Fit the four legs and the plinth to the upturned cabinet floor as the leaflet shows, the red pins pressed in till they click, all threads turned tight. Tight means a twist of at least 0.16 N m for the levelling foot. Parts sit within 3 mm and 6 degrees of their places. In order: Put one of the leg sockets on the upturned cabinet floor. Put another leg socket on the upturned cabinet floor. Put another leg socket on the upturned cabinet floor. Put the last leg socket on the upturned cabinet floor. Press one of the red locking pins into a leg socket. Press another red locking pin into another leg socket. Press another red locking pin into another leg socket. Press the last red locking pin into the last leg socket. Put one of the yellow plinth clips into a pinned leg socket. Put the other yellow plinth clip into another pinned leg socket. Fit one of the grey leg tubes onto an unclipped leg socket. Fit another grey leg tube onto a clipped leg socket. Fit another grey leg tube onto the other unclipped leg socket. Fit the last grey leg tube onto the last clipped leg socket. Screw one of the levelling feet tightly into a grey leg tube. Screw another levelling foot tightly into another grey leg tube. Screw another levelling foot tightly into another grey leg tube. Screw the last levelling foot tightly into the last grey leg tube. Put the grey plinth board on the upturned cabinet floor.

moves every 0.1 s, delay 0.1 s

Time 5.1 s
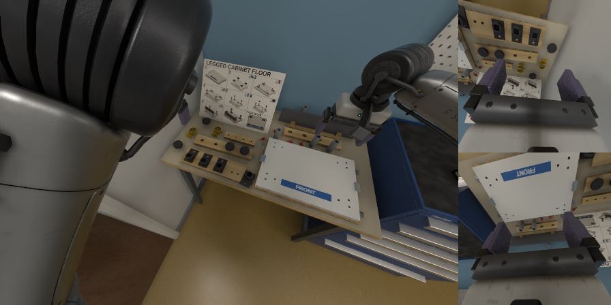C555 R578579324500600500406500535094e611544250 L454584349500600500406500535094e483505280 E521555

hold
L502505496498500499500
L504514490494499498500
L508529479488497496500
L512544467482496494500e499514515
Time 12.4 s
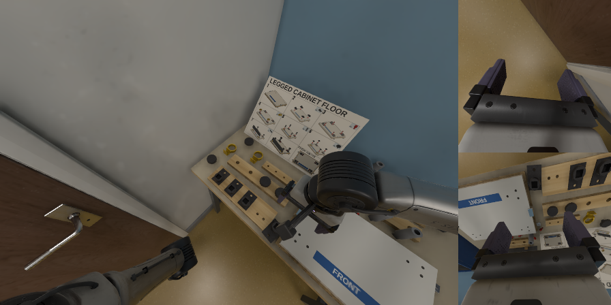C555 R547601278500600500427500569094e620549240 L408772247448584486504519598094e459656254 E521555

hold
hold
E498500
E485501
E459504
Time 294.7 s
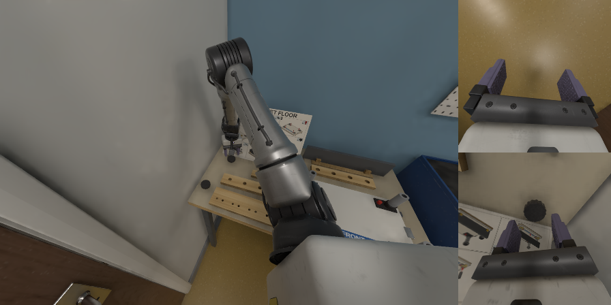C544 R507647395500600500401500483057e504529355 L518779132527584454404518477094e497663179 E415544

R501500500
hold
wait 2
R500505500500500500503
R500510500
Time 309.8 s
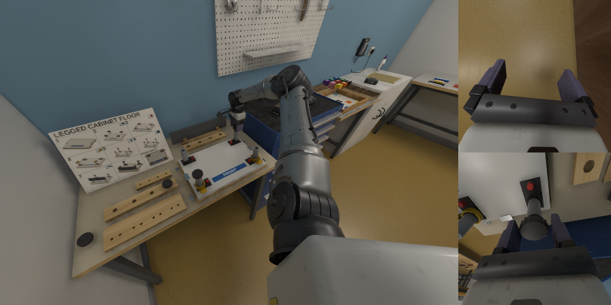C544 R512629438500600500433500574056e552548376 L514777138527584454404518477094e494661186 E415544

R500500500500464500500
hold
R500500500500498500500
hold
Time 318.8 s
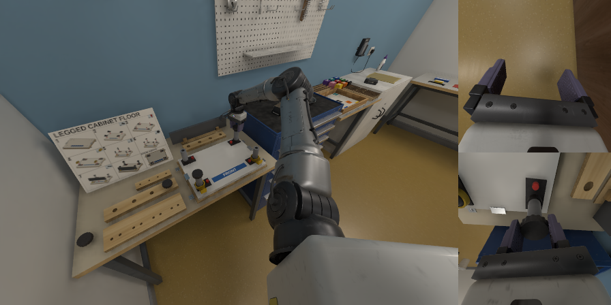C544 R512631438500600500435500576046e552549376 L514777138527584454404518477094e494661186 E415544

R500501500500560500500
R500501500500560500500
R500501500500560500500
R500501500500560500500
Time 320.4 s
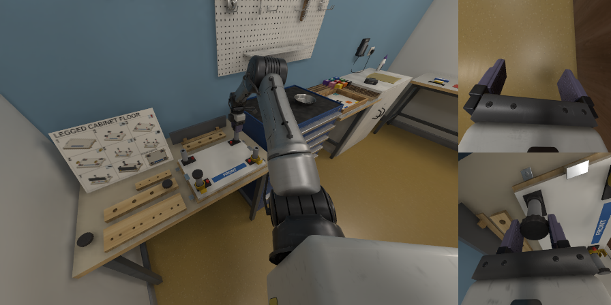C544 R512631438500600500520500402046e525537373 L515777138527584454404519477094e494661185 E415544

R500501501500560500500
R500501500500560500500
R500501500500560500500
R500501500500560500500
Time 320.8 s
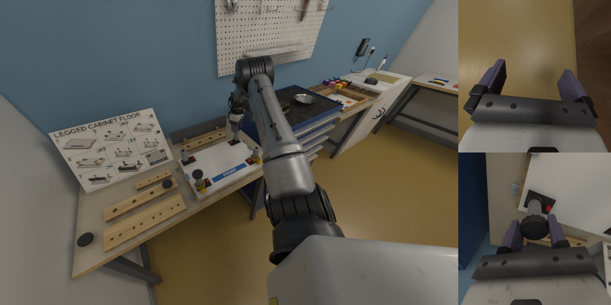C544 R512632438500600500437500423046e516538372 L514777138527584454404518477094e494661185 E415544

R500501500500560500500
R500501500500556500500
R500501500500536500500
hold
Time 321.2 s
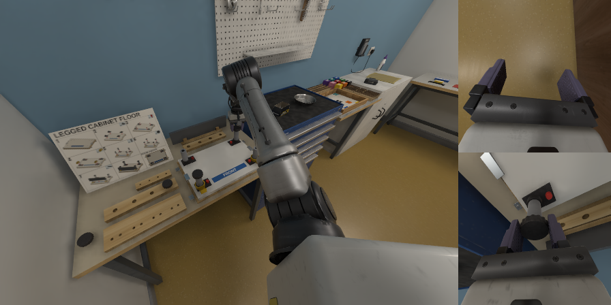C544 R512632438499600500401500483046e510539371 L514777138527584454404518477094e494661185 E415544

R500500500500502500500
hold
hold
R500500500500499500510
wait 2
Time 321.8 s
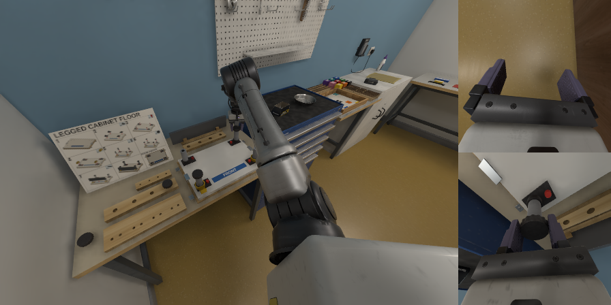C544 R512632438500600500401500488046e509540370 L514777138527584454404518477094e494661185 E415544

hold
R500500500500496500500
R500500500500476500500
R500501500500454500500
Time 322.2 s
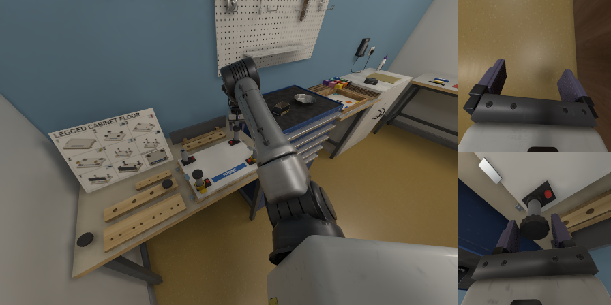C544 R512632438499600500401500486056e509540371 L514777138527584454404518477094e494661185 E415544

R500501500500442500500
R500500500500440500500
R500499500501439500500
R500500500501440500500
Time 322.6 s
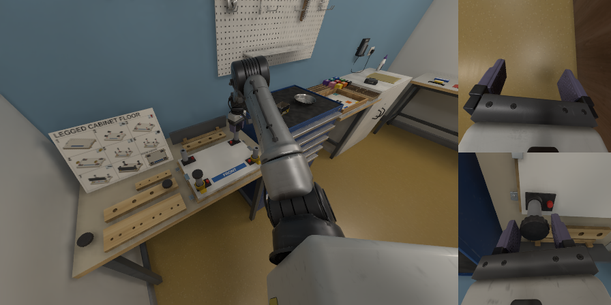C544 R512632438500600500439500421056e517538372 L514777138527584454404518477094e494661185 E415544

R500500500500440500500
R500500500500440499500
R500500500500440499500
R500500500500440500500
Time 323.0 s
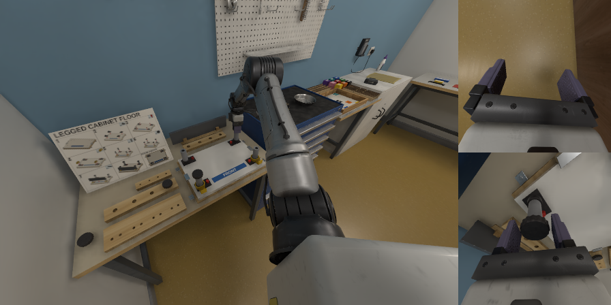C544 R512632438500600500533500406056e528538374 L515777138527584454404518477094e494661185 E415544

R500501500500440500500
R500500500500440500500
R500500500500439500500
R500500500500440500500
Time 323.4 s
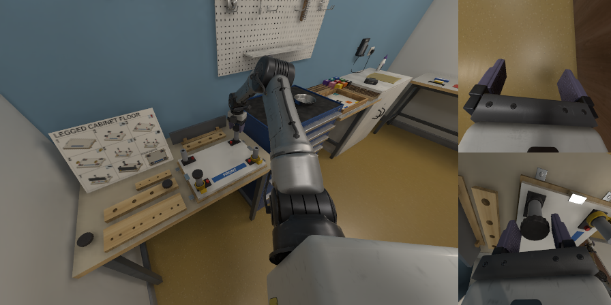C544 R512632438500600500590500456056e534539375 L514777138527584454404518477094e494661185 E415544

R500501500500440500500
R500501500500440500500
R500500500500440500500
R500500500500440500500
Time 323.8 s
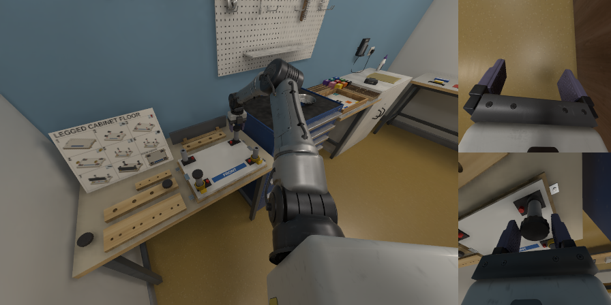C544 R512632438500600500585500552056e543543376 L514777138527584454404518477094e494661185 E415544

R500500500500440500500
R500500500500440500500
R500500500500440500500
R500500500500439500500
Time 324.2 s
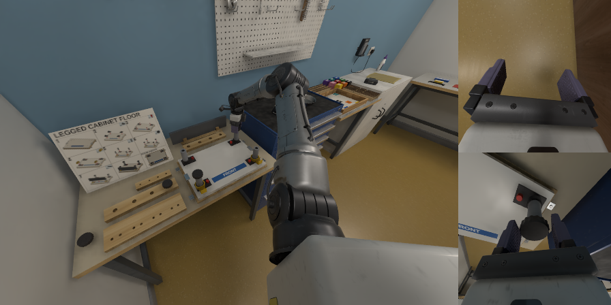C544 R512632438500600500525500597056e547546376 L514777138527584454404518477094e494661185 E415544

R500500500500440500500
R500500500500440500500
R500500500500439500500
R500500500500443500500
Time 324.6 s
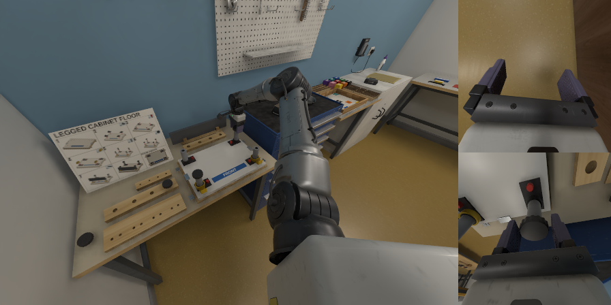C544 R512632438500600500432500573056e552550377 L514777138527584454404518477094e494661185 E415544

R500500500500464500500
hold
hold
hold
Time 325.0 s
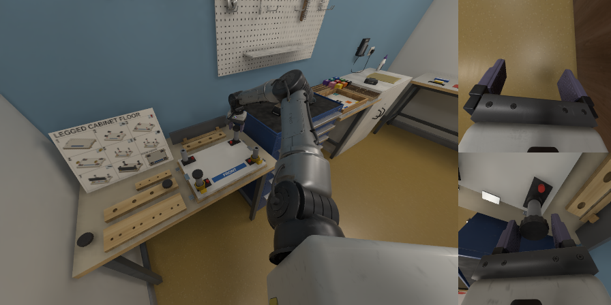C544 R512632438500600500407500538056e553551377 L514777138527584454404518477094e494661185 E415544

R500500500500500500486
hold
hold
hold
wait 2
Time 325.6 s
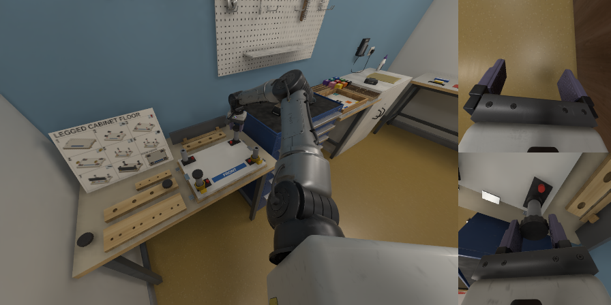C544 R512632438500600500407500538046e553551377 L514777138527584454404518477094e494661185 E415544

hold
hold
R500500500500513500494
R500500500500537500500
R500501500500554500500
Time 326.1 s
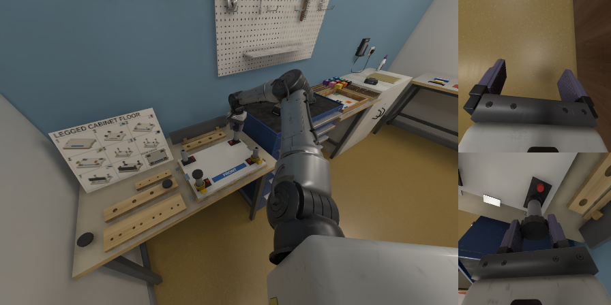C544 R512632438500600500414500551046e552550377 L514777138527584454404518477094e494661185 E415544

R500501500500559500500
R500501500500560500500
R500501500500561500500
R500501500500561500500
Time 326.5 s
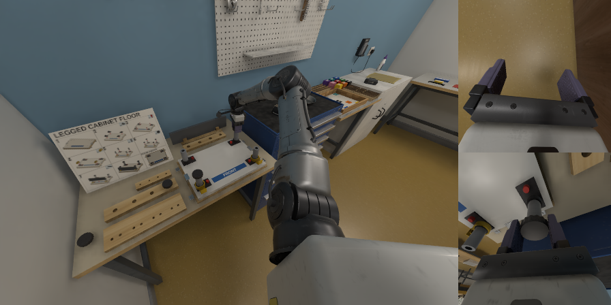C543 R512632438500600500483500598046e549548376 L514777138527584454404518477094e494661185 E415544

R500501500500560500500
R500501500500560500500
R500501500500560500500
R500501500500560500500
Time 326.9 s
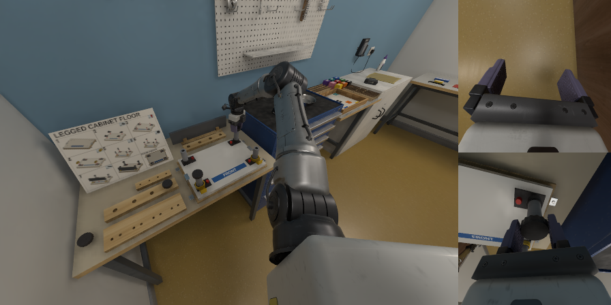C544 R512632438500600500566500575046e545545376 L514777138527584454404518477094e494661185 E415544

R500501500500560501500
R500501500501560500500
R500501500501560500500
R500501500500561500500
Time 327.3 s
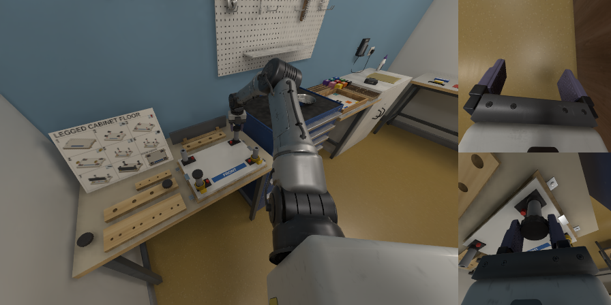C544 R512632438500600500600500497046e539542375 L514777138527584454404519477094e494661185 E415544

R500501500500561500500
R500501500500560500500e478495497
R500501500501560500500
R500501501501560500500
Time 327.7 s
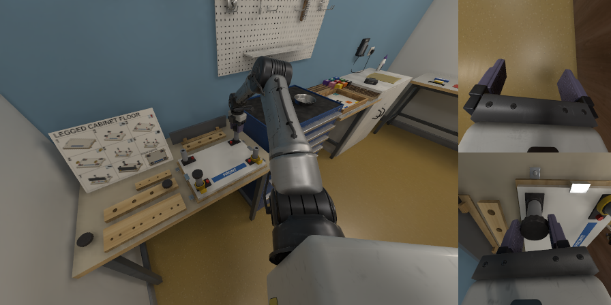C543 R512632438500600500561500421046e531539374 L515777138527584454404519477094e494661185 E415544

R500501501501560500500
R500501501500560500500
R500501501501560500500
R500501500501560499500
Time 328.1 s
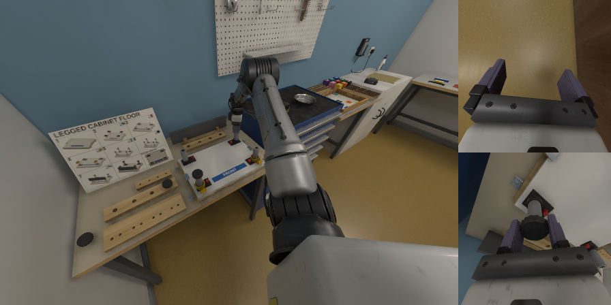C544 R512632438499600499477499403046e523538373 L514777138527584454404518477094e494661186 E415544

R500501500500560500500
R500501501500560500500
R500501501500560500500
R500501500501547499500
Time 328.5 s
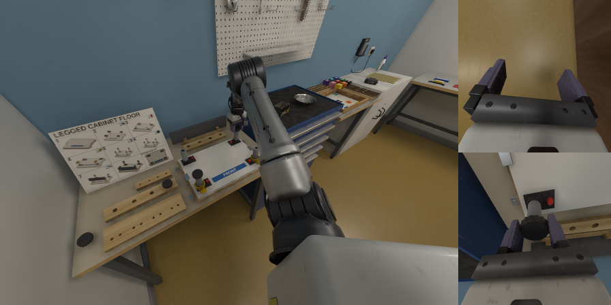C543 R512632438500600500410499456046e514539372 L514777138527584454404518477094e494661186 E415544

R500500500501523500500
R501500500500506500500
hold
hold
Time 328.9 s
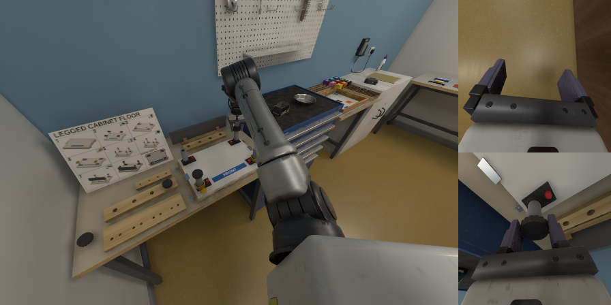C544 R512632438500600500401500487046e509540371 L514777138527584454404518477094e494661186 E415544

R500500500500500500510
hold
hold
hold
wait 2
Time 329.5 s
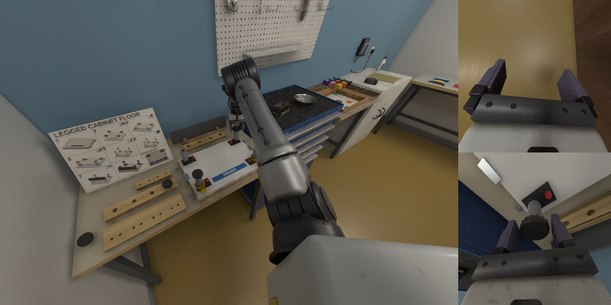C544 R512632438500600500401500487056e509540371 L514777138527584454404518477094e494661186 E415544

R500500500500487500500
R500500500500463499500
R500501500500446499500
R500501500500440500500
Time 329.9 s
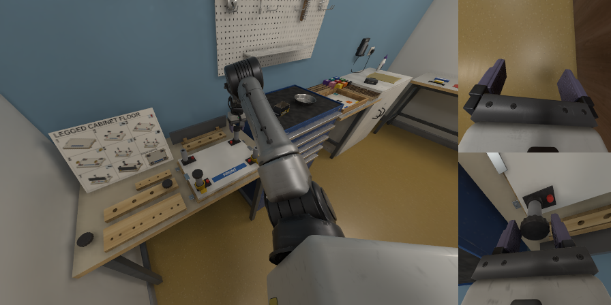C544 R512633438500600500411500454056e511539371 L514777138527584454404518477094e494661186 E415544

R500500500500440500500
R501500500500440500500
R500500500500440500500
R500500500500440500500
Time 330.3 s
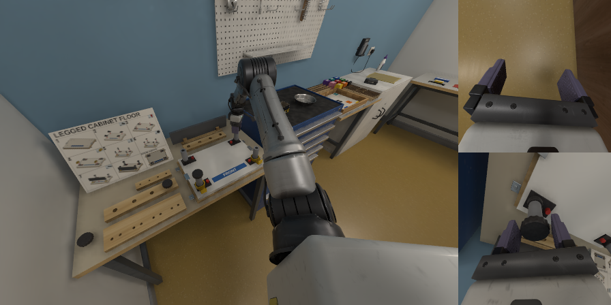C544 R512633438500600500480500402056e520538373 L514777138527584454404518477094e494661186 E415544

R500500500500440500500
R500500500500440500500
R500500500500440500500
R500500500500440500500
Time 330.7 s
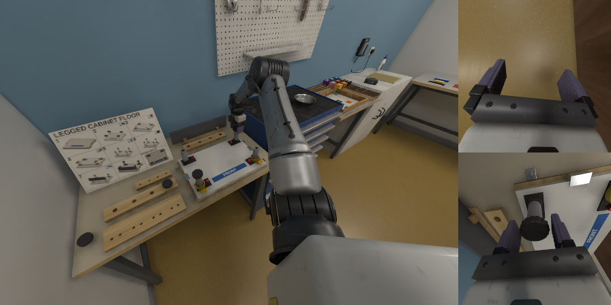C544 R512633438500600500563500423056e529539374 L514777138527584454404518477094e494661186 E415544

R500500500500440500500
R500500500500440500500
R500500500500440500500
R500501500500440500500
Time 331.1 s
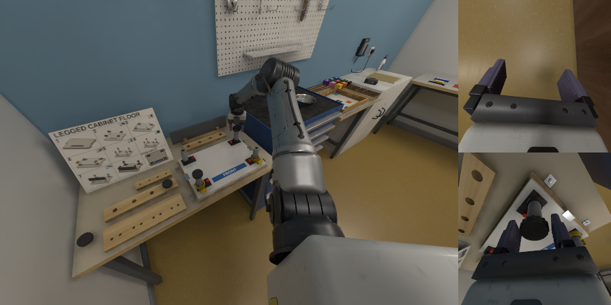C544 R512633438500600500600500500056e538541375 L514777138527584454404518477094e494661186 E415544

R500500500500440500500
R500500500500440500500
R500500500500440500500
R500500500500440500500
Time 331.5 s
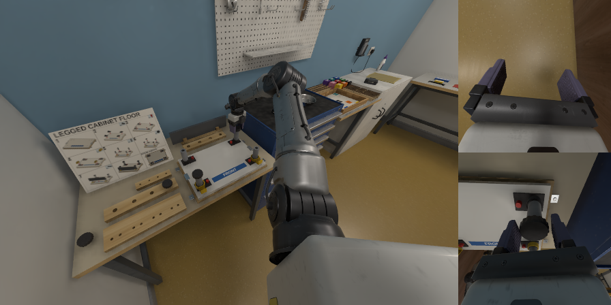C544 R512633438500600500563500578056e544544376 L514777138527584454404518477094e494661186 E415544

R500500500500440500500
R500500500500440500500
R500500500500440500500
R500500500500439500500
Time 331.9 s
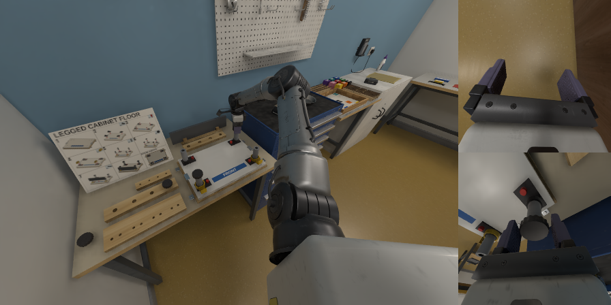C544 R512633438500600500480500598056e549547376 L514777138527584454404518477094e494661186 E415544

R500500500500439500500
R500500500500440500500
R500501500500454500500
R499500500500477500500
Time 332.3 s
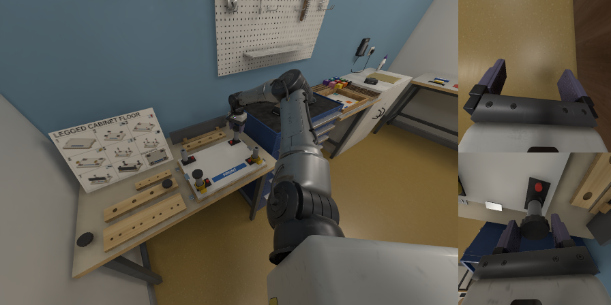C544 R512633438500600500412500548056e552550377 L514777138527584454404518477094e494661186 E415544

hold
R500500500500499500500
hold
hold
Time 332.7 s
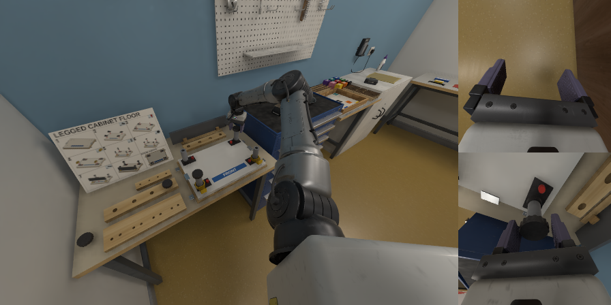C544 R512633438500600500407500537056e552551377 L514777138527584454404518477094e494661186 E415544

R500500500500501500486
hold
hold
hold
hold
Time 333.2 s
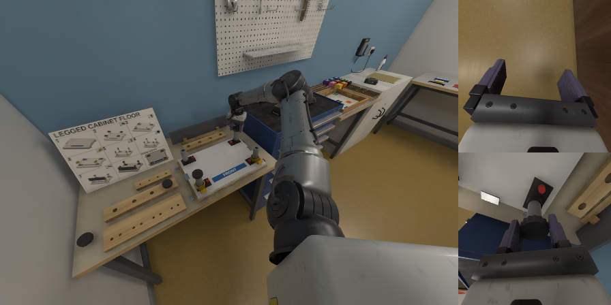C544 R512633438500600500407500538047e552551377 L514777138527584454404518477094e494661186 E415544

hold
R500500500500513500493
R500500500500536500504
R500500500500553500500
R500500500500559500500
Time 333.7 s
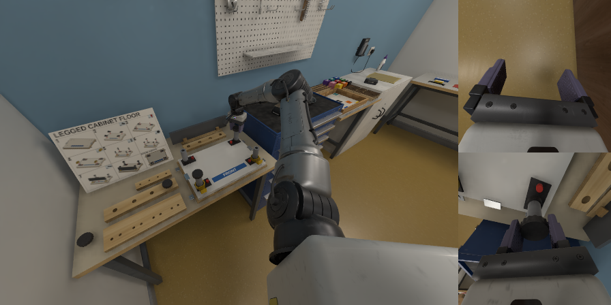C544 R512633438500600500419500559046e552550377 L514777138527584454404518477094e494661186 E415544

R500500500500561500500
R500500500500561500500
R500500500500560500500
R500500500500560500500
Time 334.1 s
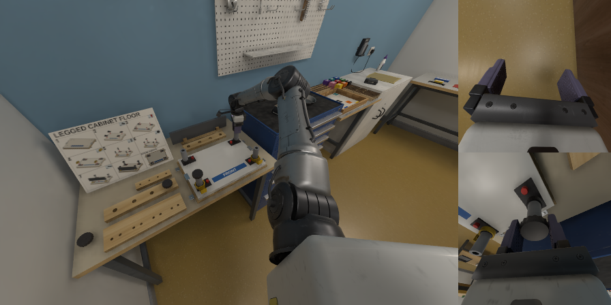C544 R512633438500600500493500600046e548547376 L514777138527584454404518477094e494661186 E415544

R500500501500560500500
R500500501500560500500
R500500500501561500500
R500500500501561500500
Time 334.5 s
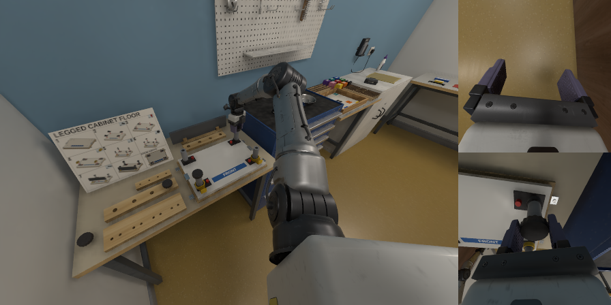C544 R512633438500600500573500569046e544545376 L514777138527584454404518477094e494661186 E415544

R500500501500560500500
R500500501500560500500
R500500501501560500500
R500500501501560500500
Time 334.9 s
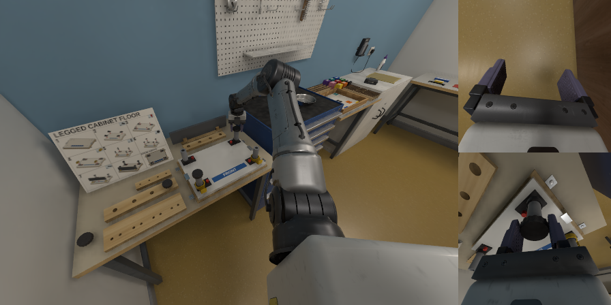C544 R512633438500600499599500487046e538542375 L514777138527584454404518477094e494661186 E415544

R500500501501560500500
R500500501501561500500
R500500501501560500500
R500500501501560500500
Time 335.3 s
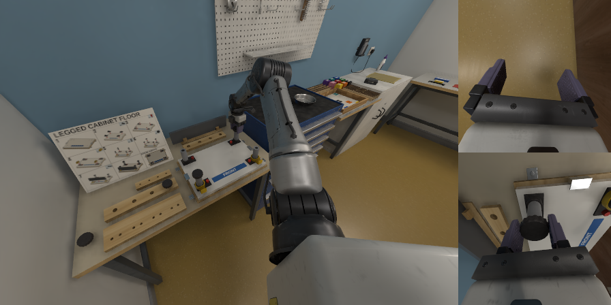C544 R512633438500600500542500409046e528539374 L514777138527584454404518477094e494661186 E415544

R500500501500560500500
R500500501500560500500
R500500501501560499500
R500500501501560499500
